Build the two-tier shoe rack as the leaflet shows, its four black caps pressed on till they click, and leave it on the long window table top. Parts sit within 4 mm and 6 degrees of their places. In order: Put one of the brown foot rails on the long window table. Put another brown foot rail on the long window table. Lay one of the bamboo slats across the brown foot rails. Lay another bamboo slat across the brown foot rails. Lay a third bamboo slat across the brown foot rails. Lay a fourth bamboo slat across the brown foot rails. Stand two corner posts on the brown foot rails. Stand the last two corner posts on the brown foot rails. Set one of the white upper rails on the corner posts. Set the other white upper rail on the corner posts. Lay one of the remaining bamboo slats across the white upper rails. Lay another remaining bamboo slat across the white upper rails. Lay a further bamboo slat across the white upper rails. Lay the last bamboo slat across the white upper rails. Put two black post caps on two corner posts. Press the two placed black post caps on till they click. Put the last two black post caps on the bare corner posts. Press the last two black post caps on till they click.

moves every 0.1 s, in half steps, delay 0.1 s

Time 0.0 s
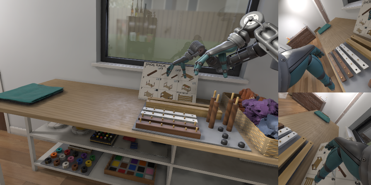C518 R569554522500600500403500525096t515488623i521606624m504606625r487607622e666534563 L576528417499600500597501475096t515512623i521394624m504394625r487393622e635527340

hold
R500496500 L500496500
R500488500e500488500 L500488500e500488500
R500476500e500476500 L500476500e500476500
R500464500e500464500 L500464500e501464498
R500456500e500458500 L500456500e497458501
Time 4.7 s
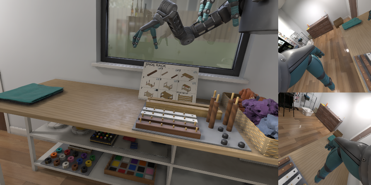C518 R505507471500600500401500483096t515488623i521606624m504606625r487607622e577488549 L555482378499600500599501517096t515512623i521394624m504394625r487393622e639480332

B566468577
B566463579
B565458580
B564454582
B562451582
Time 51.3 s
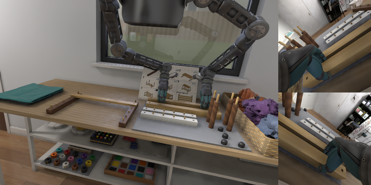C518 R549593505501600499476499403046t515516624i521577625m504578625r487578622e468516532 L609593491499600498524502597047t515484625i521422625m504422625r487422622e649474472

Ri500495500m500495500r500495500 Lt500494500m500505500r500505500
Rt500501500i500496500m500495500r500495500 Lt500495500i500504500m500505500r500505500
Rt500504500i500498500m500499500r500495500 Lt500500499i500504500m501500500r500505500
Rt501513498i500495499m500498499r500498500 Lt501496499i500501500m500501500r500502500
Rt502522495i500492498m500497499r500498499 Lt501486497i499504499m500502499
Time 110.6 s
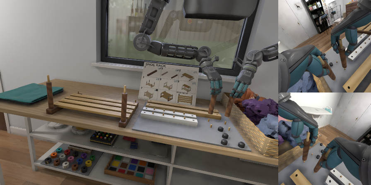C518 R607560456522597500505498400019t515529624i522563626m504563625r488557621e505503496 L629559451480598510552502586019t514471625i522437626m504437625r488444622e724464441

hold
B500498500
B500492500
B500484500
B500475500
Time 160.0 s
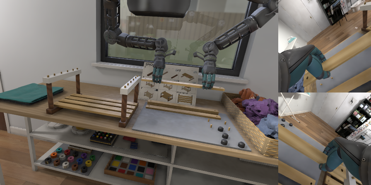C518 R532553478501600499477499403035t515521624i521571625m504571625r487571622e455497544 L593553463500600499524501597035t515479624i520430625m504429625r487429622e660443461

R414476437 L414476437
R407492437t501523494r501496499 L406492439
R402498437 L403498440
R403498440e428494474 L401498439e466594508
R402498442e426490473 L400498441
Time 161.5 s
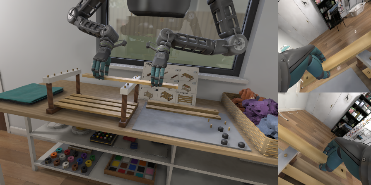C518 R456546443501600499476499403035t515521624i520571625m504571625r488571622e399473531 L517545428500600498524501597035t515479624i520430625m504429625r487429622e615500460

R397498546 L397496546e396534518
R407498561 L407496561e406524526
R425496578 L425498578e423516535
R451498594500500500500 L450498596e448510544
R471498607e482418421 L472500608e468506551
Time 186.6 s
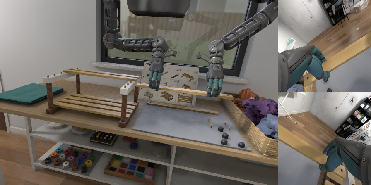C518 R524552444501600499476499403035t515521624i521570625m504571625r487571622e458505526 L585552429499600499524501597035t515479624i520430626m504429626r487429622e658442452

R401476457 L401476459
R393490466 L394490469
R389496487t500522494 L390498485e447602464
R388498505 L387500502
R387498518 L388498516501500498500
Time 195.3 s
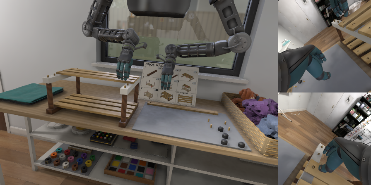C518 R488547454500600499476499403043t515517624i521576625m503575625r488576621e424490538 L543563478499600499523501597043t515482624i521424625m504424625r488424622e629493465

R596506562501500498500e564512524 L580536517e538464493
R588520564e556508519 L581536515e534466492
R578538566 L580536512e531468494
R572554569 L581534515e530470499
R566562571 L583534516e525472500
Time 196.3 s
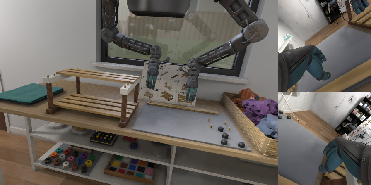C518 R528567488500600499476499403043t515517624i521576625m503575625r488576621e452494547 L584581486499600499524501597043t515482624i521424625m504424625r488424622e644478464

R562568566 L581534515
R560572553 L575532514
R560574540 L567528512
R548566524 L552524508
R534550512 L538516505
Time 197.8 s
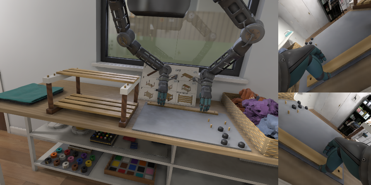C518 R549599505500600499477499403046t514517624i521577625m504578625r488578621e479499534 L609599491499600499524501597046t515484624i521422625m504422625r487422622e642480467

hold
hold
L500500500
Rt501506500i500495500m500496500r500495500 Lt500495500i500505500m500505500r500506500
hold
Rm500496500r500495500 Lt500495500i500505500m500505500r500506500
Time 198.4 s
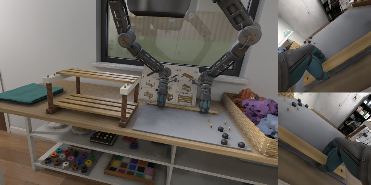C518 R549602505501600499477499403042t515518625i521576625m504576625r488576621e480500531 L609602491499600499524501597042t515482624i521425625m504425625r487425622e641482468

Rt500499500i500495500m500496500r500495500 Lt500496500i500505500m500505500r500506500
Rm500496500r500495500 Lt500501500i500505500m500505500r500501499
Ri500495500m500496500r500495500 Li500502500m500499500
Rt500501500i500495500m500496500r500501500 Lt501491498i500503499m500501499r500502499
Ri500495500m500495500 Lt501481497i500507499m500503499r500502500
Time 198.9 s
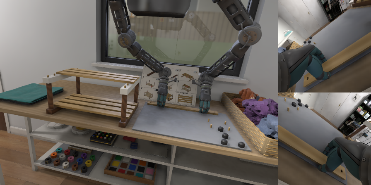C518 R549602505501600499477499403038t515517625i521570625m504570625r488569622e480500531 L609602491499600499524501597038t515482624i521429626m504428625r487429621e641482468

Ri500494500m500501500 Lt502476494i500511497m500506498
Rt501510499i500496499m500499500r500499500 Lt502478495r500503499
Rt501519496i500492497m500496498 Li500513497m500508498r500504499
Rt502525494i500488496m500494498r500497499
Rt502523495m501493498r500497499 Li499512497
R500502500i500486497m501492498
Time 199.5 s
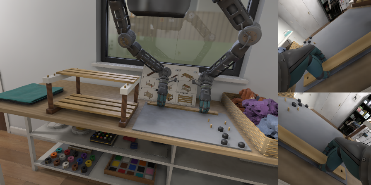C518 R549602505501600499477499403035t515520624i521569625m504570625r488570621e480500531 L609602491499600499524501597035t515479624i521429625m504429625r487429621e641482468

hold
Rr500498500
R500498500 L500496500
R498476499e478504506 L498474499
R494448494e456502517 L493446496
R483424477e436502524 L483424477
R472414455 L472416455
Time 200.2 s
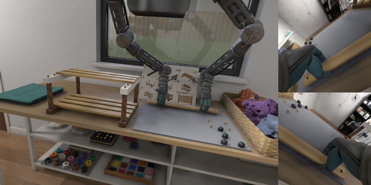C518 R548597504500600499477499403035t515519625i521569626m504569625r488570621e476501533 L608596490500600499524501597035t515479624i520430625m504429625r487429621e643479467

R465414431 L465416431
R464420421 L464420421
R464424416 L464424416499498502500
R463426414 L462426415
R463428414 L463426414
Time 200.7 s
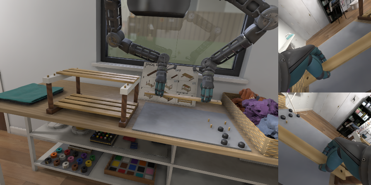C518 R540576488501600499477499403035t515519625i522569626m504569625r488570621e460501536 L600576474500600499524501597035t515479624i520430625m504429625r487429621e653462458

R463428414e472508480 L463426414
R464426416e477510476 L462426415
R462426415 L459428416
R457430417 L454432418
R447438418 L444438419
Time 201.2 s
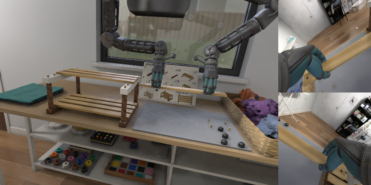C518 R530557466501600499477499403035t515519625i522569626m504569625r488570621e453503532 L591557452499600499524501597035t515479624i520430625m504429625r487429621e658445454

R432454421 L430454420
R419470423e451502469 L417470422
R410484428e440498467 L408484427
R403492431 L403492431e461576455
R399498440 L398498441e448586449
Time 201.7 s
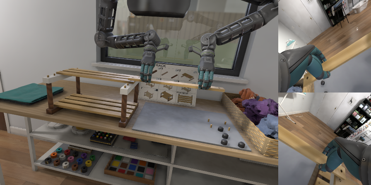C518 R512546446501600499477499403035t515519625i521569626m504569625r488570621e443503525 L573546432499600499524501597035t515479624i520430625m503429625r487429621e656448449

R393498450 L391498449e438590447
R388498468 L386498467500500500500e426592452
R385498485 L383498484t501478494r501504499e416592458
R384498507 L382496508e406592467
R386498524 L384496525e401588477
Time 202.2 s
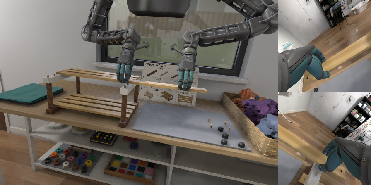C518 R485546435501600499477499403035t515519625i521569626m504569625r488570621e422496523 L545545421499600499524501597035t515479624i520430625m503429625r487429621e639471437

R390498533 L386498533e396582486
R391496529 L389498528e393572491
R388496516 L387496515e388560491
R384498507 L382496506e384550491
R383498513 L383496513e382542499
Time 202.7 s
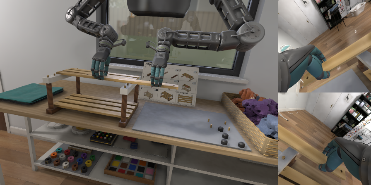C518 R456545441501600499477499403035t515519625i521569626m504569625r488570621e398472528 L516545426499600499523501597035t514479624i520430625m503429625r488429621e612490432

R387498531500502500500 L387498531e382538511
R395498554 L395498554e389532523
R406498567 L405498569e395528533
R418496583t501523495i499486496r501497499 L418496583e404522541
R426498589e486382417 L425496587t503478495
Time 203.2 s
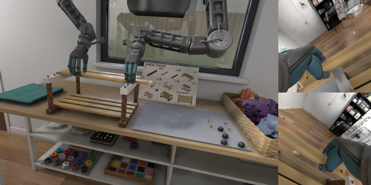C518 R428545451500600499476499403035t515519625i521569626m504569625r488570622e381436518 L489544436499600499523501597035t514479624i520430625m503429625r488429621e583500436

R425498575e499416447 L425498575500502500500
R424500552e505444471 L424500552e425508550
R438510521 L438510521499500502500e452512554
R462522507 L463522505e478512547
R486520497 L486520497e494506527
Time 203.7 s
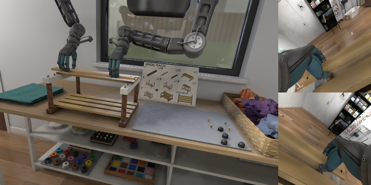C518 R409545466501600499476499403034t515519625i521568626m504569625r488569621e379415504 L470544451499600499524501597035t515479624i520430625m503429625r488429621e563503448

R495508497r500499500
L498500499
hold
hold
R499502497 L500504500
R498506495 L500508500
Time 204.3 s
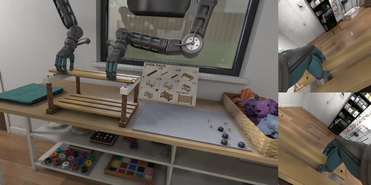C518 R407548466501600499476499403034t515519625i521568626m504569625r488570621e379417506 L468547451499600499524501597035t515479624i520430625m503429625r488429621e563504451

R498508495 L500510500
R498510499 L500510500
R499510502 L500510500
R500512500 L500510500
R500510500 L500510500
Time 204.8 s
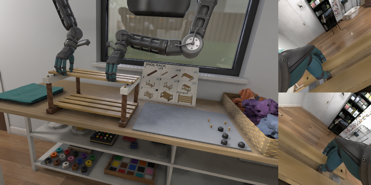C518 R407550465501600499476499403035t515519625i521568626m504569625r488570621e379420508 L468549451499600499524501597035t515479624i520430625m503429625r488429621e563504452

R500510500 L500512500
R500510500 L498512499
R500510500 L498510499
R500506500
hold
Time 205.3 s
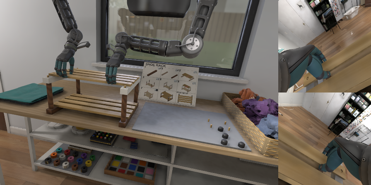C518 R407553465500600499476499403035t515519625i521568626m504569625r488570621e379423510 L468552451499600499524501597035t515479624i520430625m503429625r488429621e563504452

hold
Rt501512498i500493498m500496499r500499500 L500502500t501489498i500506499m501503499r500502500
Rt500499500i500499500m500499500r500499500 Lt499500500i500501500m500501500r500501500
Rt500498500i500502500m500502500r500502500 Lt500502500i500498500m500498500r500498500
R500502500t500497500i500504500m500505500r500505500 Lt500504500i500496500m500496500r500495500
Rt500496500i500509500m500509500r500508500 Lt500503500i500495500m500495500r500495500
Rt500497500m500507500 Lt500503500r500496500
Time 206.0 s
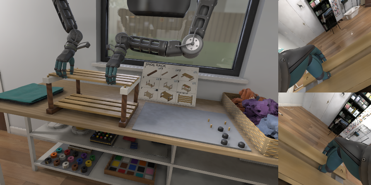C518 R407553465501600499476499403041t515516625i521572626m504573626r488573622e379423510 L468553451499600499524501597041t515483624i520427625m504426625r488426621e563504453

Rt500499500i500504500m500503500r499503500
hold
R503490499 L503488499
R507470499 L507470499t500502500
R519456494t501502500 L519456494m500499500
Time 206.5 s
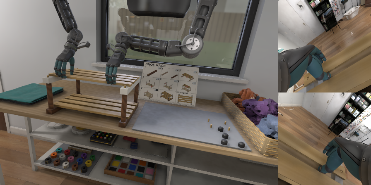C518 R407552465501600499476499403048t514514625i521578626m504577626r487577622e379423510 L468551451499600499524501597046t515485624i521424625m504424625r488423621e563504452

R537454491 L538454489t500499500i500499500r500499500
R547462489 L548462488e538502477
R542474491t500501500 L542474491e532500479
R524484493 L523484495
L510494499
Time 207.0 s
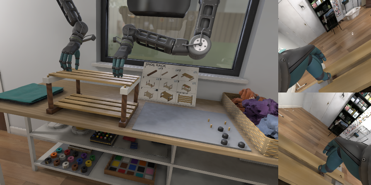C518 R416542463500600499476499403046t515516625i521578626m504577626r487577622e379416505 L477542448499600499524502597046t515484624i521423625m504423625r488422621e570504448

hold
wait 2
Li500498500m500501500
Lt500506501i499491501m500509497r500506498
Lt500516501i497481501m501525480r501522488
Lt500524500i495477499m502531460r502534468
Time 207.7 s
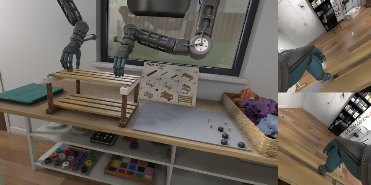C518 R417542463501600499476499403046t515516625i521578626m504577626r487577622e379416505 L477541448499600499524501597048t515486625i520420626m504426625r488424621e571504448

Lt500521498i496482497m502520461r502528455
Lm501507473r502514463
hold
Lm500501494r500501493
Lr500499495
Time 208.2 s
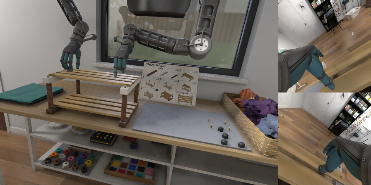C518 R417542463501600499476499403046t515516625i521578626m504577626r487577622e379416505 L477541448499600499524502597070t515511623i515397625m506456577r490460571e571504448

hold
hold
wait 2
Rt500499500i500501500m500499499
Rt500494501i499508501m500490495r500495498
Rt500484501i497518501m501475480r501478488
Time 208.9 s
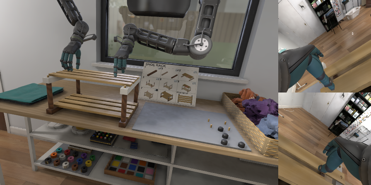C518 R417542463501600499476499403047t515516625i521578626m504576625r487577621e379416505 L477541448499600499524501597070t515512623i515397625m506457574r490459566e571504448

Rt500477499i495524499m502469461r502466468
Rt500479497i495519497m501481462r502471453
Rm501492475r502486463
Rm500499489r501497482
Rm500499494r500499493
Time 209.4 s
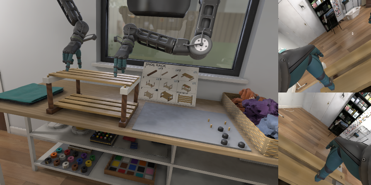C518 R417542463501600499476499403071t515489623i515605624m506544579r490540572e379416505 L477541448499600499524501597070t515512623i515397625m506457574r490459566e571504448

Rm500500496r500501495
hold
hold
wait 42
R517486494500494500500t500508502i500492502 L507490499500502500500t500492501i499504501
R536476481500490500500t500517502i500483502 L516482500t500484501i499512501
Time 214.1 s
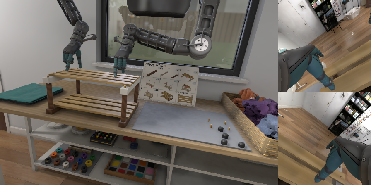C518 R417541463501600499476499403071t515488623i515605624m506544574r490540566e379416505 L477541448499600499524501597069t515511623i515397625m506457574r490459566e571504448

R547482448500486500500t500516501i500484501e497512496 L532490499500506500500t500485501i500511500
R549498424500482500500t500511500i500489500e495546513 L544508499500508500500t500488500i500508499
R553506424500480500500t500510500i500489500 L551518498501510498500t500488500i500508499
R558508441500480500500t500513500i500488500 L547520501501508498500t500487500i500512500
R558508452500482500500t500511500i500489500e521622598 L545520502500508500500t500488500i500512500
